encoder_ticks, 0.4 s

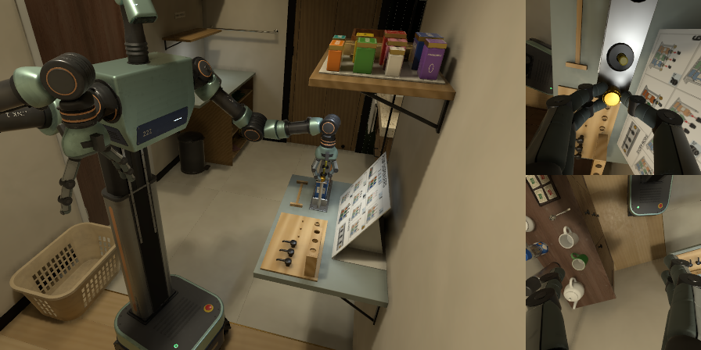R joints 27 99 126 -67 106 127, 331 -396 490, 0 0 -100, 0 100 0, 126, tips 0 -75 146, 12 74 147, -12 74 147. L joints 30 29 75 26 -106 -163, 541 449 164, 0 0 -100, 91 42 0, 14, tips 0 16 145, 12 -15 146, -12 -15 146. Torso joints 837. Base. Camera 916 -744 882, -42 75 -51, 87 50 3
2351,3179,3481,1290,3255,3494,126,0,-75,146,12,74,147,-12,74,147,2384,2382,2897,2349,842,192,14,0,16,145,12,-15,146,-12,-15,146,837,0,0,2048

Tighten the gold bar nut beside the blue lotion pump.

2346,3188,3481,1294,3247,3491,126,0,-75,146,12,74,147,-12,74,147,2385,2380,2894,2347,845,192,21,0,20,145,12,-19,146,-12,-19,146,837,0,0,2048
